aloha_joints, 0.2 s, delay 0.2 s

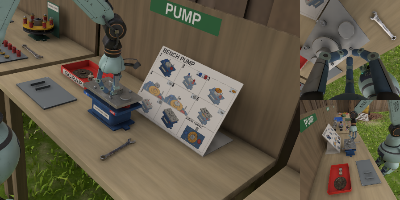R joints 20 12 115 9 44 137, 400 -133 163, 6 5 -100, -96 -28 -7, 14, tips 0 -15 146, 12 7 146, -13 6 146. Torso joints 287. Base. Camera -324 -1022 758, 64 60 -48, 73 -68 12
[0.356, 0.212, 2.010, 0.153, 0.772, 2.394, 0.10, 0.000, -0.015, 0.146, 0.012, 0.007, 0.146, -0.013, 0.006, 0.146, 0.287, 0.000, 0.000, 0.000]

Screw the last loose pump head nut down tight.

[0.329, 0.197, 1.972, 0.111, 0.828, 1.613, 0.11, 0.000, -0.015, 0.146, 0.014, 0.008, 0.147, -0.014, 0.007, 0.147, 0.287, 0.000, 0.000, 0.000]
